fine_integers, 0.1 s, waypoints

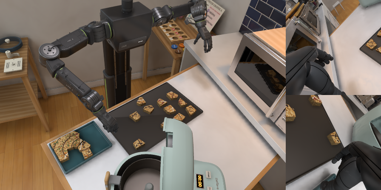R 516 -359 66, 5 -9 -99, 83 56 -1, 28, tips 13 11 105, 12 67 105, 5 37 62, -9 34 55, -18 33 50. L 400 299 297, 0 -1 -100, -100 0 0, 81, tips 13 10 103, 18 -89 104, 3 -90 105, -11 -90 102, -24 -88 86. Base. Camera 1141 -608 991, -58 40 -71, 53 85 5
51612,-35879,6647,14322,26950,-872,2849,1267,1083,10460,1248,6697,10542,534,3687,6243,-870,3363,5540,-1819,3283,4986,40045,29869,29681,22195,-22168,99,8060,1267,1032,10331,1773,-8901,10426,333,-8951,10525,-1054,-9010,10210,-2365,-8787,8574,0,0,0

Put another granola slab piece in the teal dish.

50665,-31743,6647,5080,29720,-332,2909,1273,1145,10461,1251,6641,10546,535,3688,6253,-883,3446,5445,-1752,3245,5009,40067,29902,29681,22226,-22192,-10,8060,1263,1032,10331,1773,-8901,10426,333,-8951,10525,-1054,-9010,10210,-2366,-8787,8574,37,-22,-7
